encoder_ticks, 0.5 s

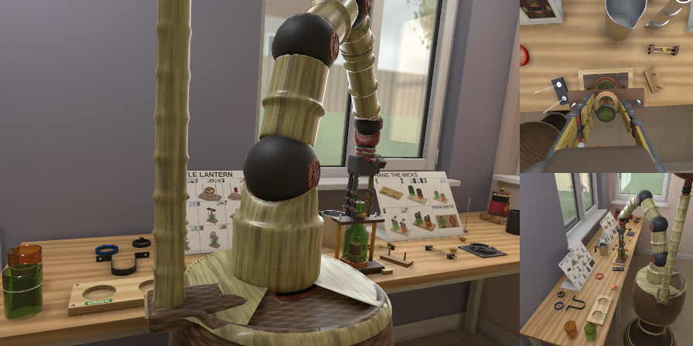R joints 48 16 30 86 0 47 -51, 424 -441 199, 0 0 -100, 4 -100 0, 48. Torso joints 202. Base. Camera -538 235 486, 93 -32 -16, -32 -95 6
2599,2235,2393,3027,2051,2579,1467,48,202,0,0,2048

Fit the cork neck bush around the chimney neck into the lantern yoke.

2598,2230,2395,3032,2049,2576,1468,38,202,0,0,2048
